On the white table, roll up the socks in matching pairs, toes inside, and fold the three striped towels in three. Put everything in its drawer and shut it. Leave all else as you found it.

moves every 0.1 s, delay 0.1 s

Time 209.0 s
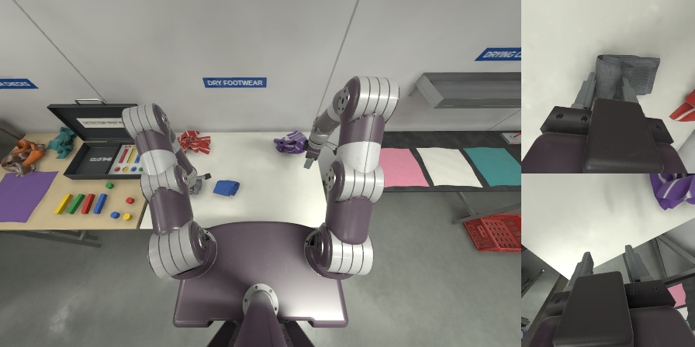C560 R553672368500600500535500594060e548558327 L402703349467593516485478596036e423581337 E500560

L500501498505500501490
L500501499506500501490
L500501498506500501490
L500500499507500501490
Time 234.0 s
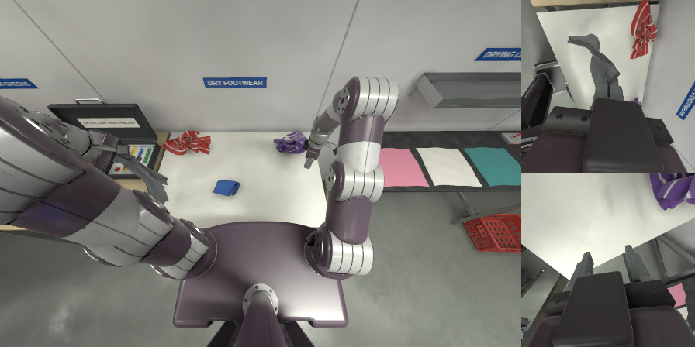C560 R553672368500600500535500594060e548558328 L389612331498592539530463588008e441529272 E500560

L495481486
hold
hold
L500500499
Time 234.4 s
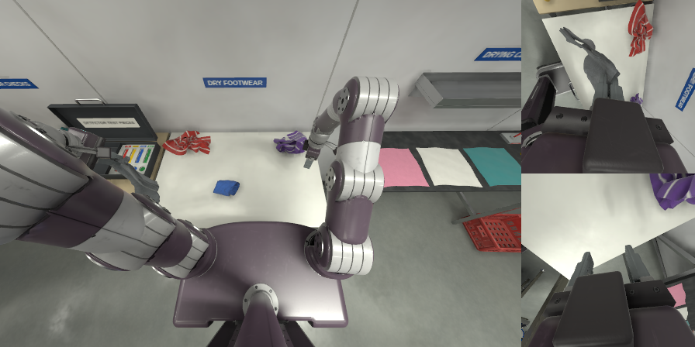C560 R553672368500600500535500594060e548558328 L388607328499591540532462587008e442529270 E500560

hold
hold
hold
L500499498
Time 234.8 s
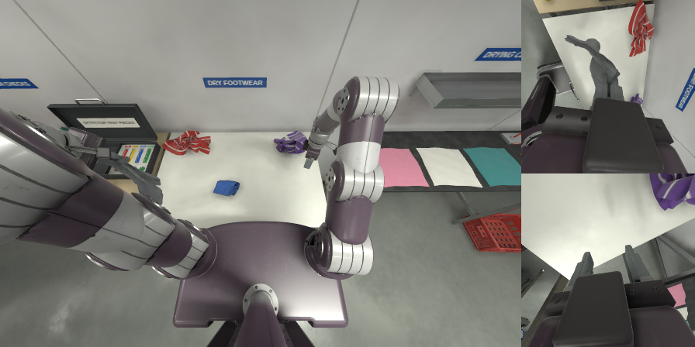C560 R553672368500600500535500594060e548558328 L388607328499592540532462587008e442529270 E500560

hold
hold
hold
hold
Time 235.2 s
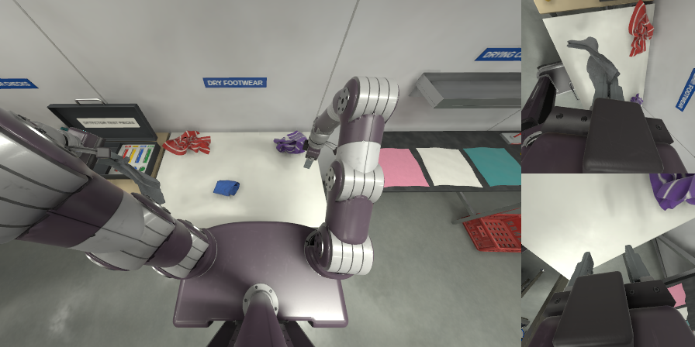C560 R553672368500600500535500594060e548558328 L388607328499592540532462587008e442529270 E500560

hold
hold
hold
hold
